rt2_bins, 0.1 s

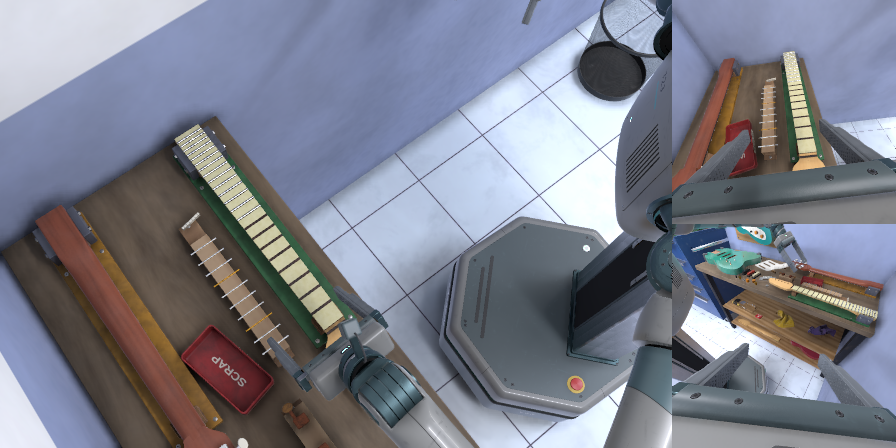R 395 -257 278, 15 73 -66, 96 -28 -9, 128. L 604 352 174, 56 -47 -68, -64 -77 -1, 128. Base. Camera 509 613 1318, 7 -36 -93, -98 -20 0

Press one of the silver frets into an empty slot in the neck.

0 128 129 128 128 128 128 0 128 129 128 128 128 128 0 128 127 127
